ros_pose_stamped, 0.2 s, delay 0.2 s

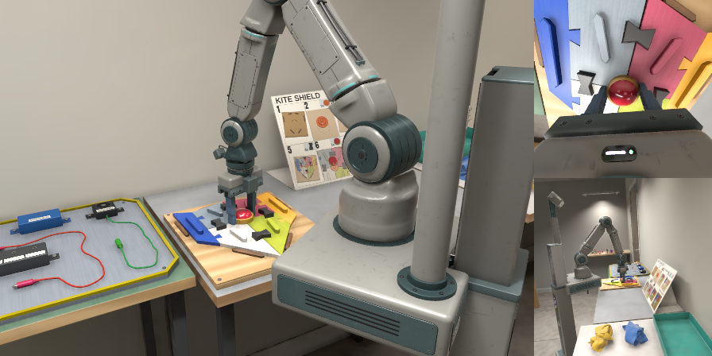R 428 -68 42, 1 0 -100, -21 -98 0, 56. Base. Camera -198 815 569, 49 -79 -37, -85 -52 -1
pose: {position: {x: 0.4285, y: -0.0677, z: 0.0416}, orientation: {x: 0.994, y: -0.106, z: 0.006, w: 0.001}}
gripper: {position: 0.0564}
base: {forward: 0.0000, left: 0.0000, turn_left: 0.000}

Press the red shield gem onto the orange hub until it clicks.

pose: {position: {x: 0.4285, y: -0.0677, z: 0.0395}, orientation: {x: 0.994, y: -0.106, z: 0.006, w: 0.001}}
gripper: {position: 0.0674}
